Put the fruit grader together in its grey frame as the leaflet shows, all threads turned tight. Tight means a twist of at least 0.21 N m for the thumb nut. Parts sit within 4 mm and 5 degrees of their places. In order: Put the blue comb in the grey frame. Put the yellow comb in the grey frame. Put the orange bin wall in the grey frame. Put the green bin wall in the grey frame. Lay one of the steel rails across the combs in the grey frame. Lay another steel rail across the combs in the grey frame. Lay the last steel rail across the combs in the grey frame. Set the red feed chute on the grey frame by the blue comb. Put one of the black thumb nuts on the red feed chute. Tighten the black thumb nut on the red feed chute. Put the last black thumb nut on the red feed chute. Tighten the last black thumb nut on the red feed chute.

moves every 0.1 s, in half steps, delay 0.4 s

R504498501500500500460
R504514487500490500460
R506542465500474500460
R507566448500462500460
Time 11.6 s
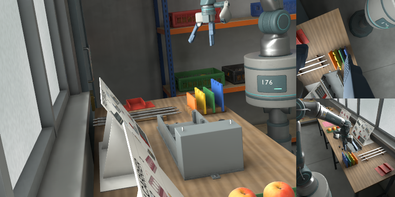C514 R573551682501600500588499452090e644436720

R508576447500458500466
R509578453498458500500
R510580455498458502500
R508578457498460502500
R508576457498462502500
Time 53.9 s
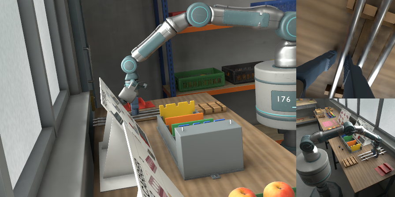C514 R475624656500600500516500401025e558511652

hold
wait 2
R510486502
R524468504
R542446502500494500500
R558428492500480502500
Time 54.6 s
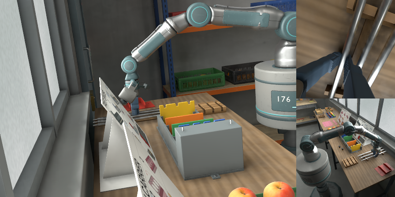C514 R475624656500600500516500401014e558511652

R571424478500468502500
R576428461500462500500
R577438445500462500500
R573446434500462500500
R572452428498462500500
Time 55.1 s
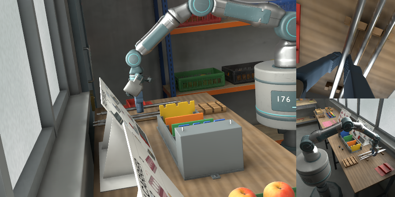C514 R482615656499600500522500402014e562497652

R573456424498462500500
R571458422498462500500
R568462419498462500500
R566466417498462500500
R567468413498462500500
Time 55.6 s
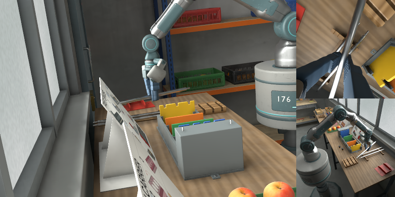C514 R501600642497600499553501415014e575473645

R565470410498462500500
R563472410496462499500
R561476410496462499500
R560480407496462499500
R558484405498462500500
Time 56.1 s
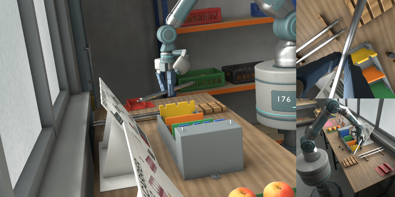C514 R518591621497600497579501438014e588460635

R554488402498462500500
R551492399496460499500
R545500398496462499500
R534512403496462499500
R519528408496464499500
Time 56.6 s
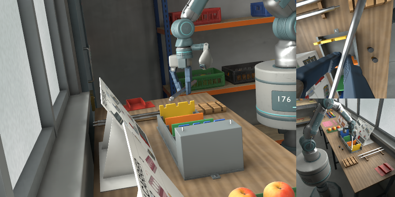C514 R534586597498600495595500468014e598454625

R501536427496472499500
R488536457498486500500
R487524483
hold
R500498500
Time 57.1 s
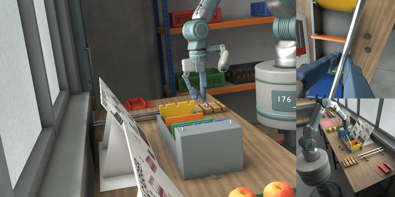C514 R543589572501600493600500503014e600457612

R502496500
hold
hold
R502504500500500502500
R502512500
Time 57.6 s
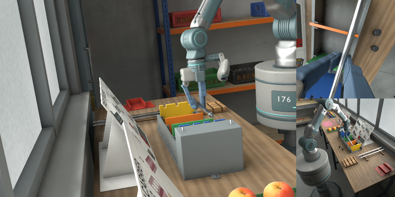C514 R541595566501600492600499509014e596462608

R502518500498500502500
R502516502
R502516502
R504514503
R502510500
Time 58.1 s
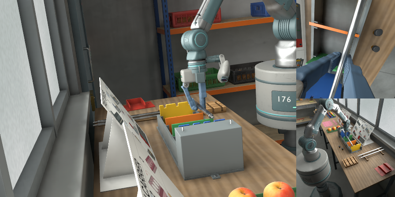C514 R541596566501600492600500509014e596463607

R502506500
hold
hold
hold
R502498500500500500511
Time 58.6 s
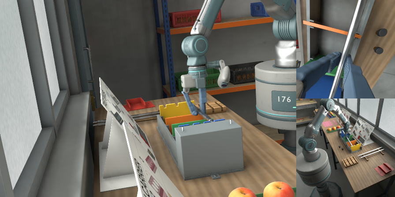C514 R541601566501600491600500509014e594465607

hold
hold
hold
hold
hold
R504486501
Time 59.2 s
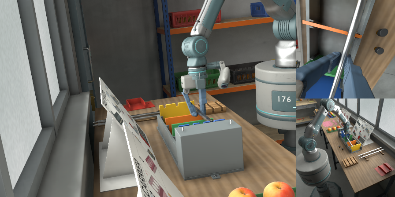C514 R541602566501600491600500509021e593466606

R506462501
R505440505500502500500
R502432511500508500500
R484442530502518500500
R457458557502532500500
R437476580502542498500
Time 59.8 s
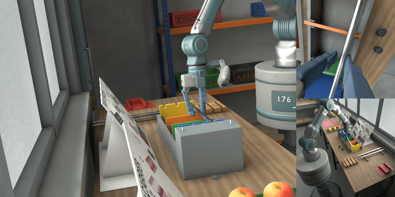C514 R541599566500600491600500509025e595464607

R429490589502546498500
R429498589502546500500
R431502587504544501500
R433506587504544501500
R431510587504544501500
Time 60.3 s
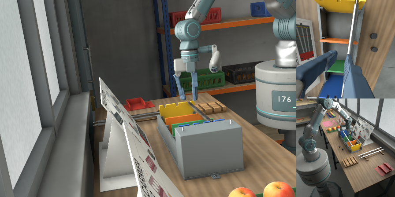C514 R533586576499600492599500488025e597459615

R431514587502544500500
R431516587502544500500
R431518587502544498500
R434522585502544498500
R434526583502544500500
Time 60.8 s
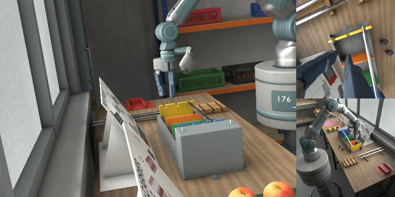C514 R514588599497600495586500450025e587464625

R436528582502544500500
R436532582502544498500
R437540580502544498500
R442550575502544500500
R449558568502542500500
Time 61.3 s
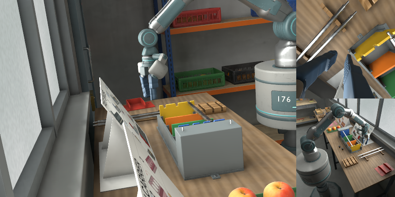C514 R496594621498600497560499420025e575475635

R462556550502534500500
R479548529502520500500
R492530511
R502512502
hold
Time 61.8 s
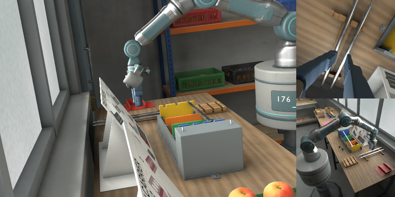C514 R480606641500600499524499403025e563495644

R502496500500500502500
hold
R502512500
R504536501
R506546503
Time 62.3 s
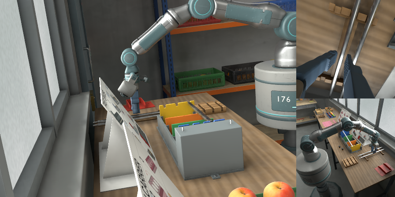C514 R477614645500600500515500401025e560502646

R503536507
R503518507
R503506505
hold
hold
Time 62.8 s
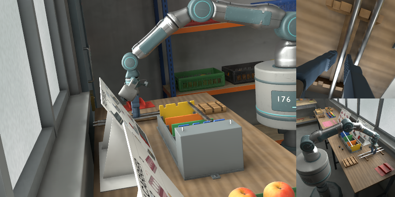C514 R476620645500600500515500401025e559507646

R502496500500500500475
hold
hold
hold
hold
hold
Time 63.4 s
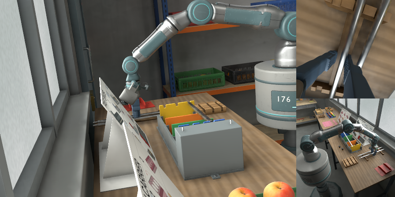C514 R476623646500600500515500401025e558508646

R506494501
R518478501
R534456504
R551432499
R563418491
R568414474
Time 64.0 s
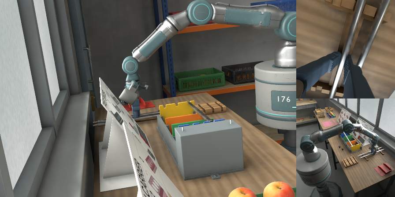C514 R476623646500600500515500401015e558508646

R571416458
R569422444498496498500
R566426437498488498500
R563432432500472500500
R562436426500456502500
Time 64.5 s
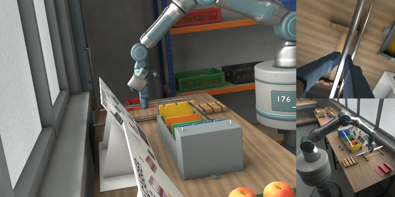C514 R489607644499600500515500401015e567486645

R563440420500446502500
R562442418498446502500
R560446415498446502500
R559452413498446500500
R557458409498446500500
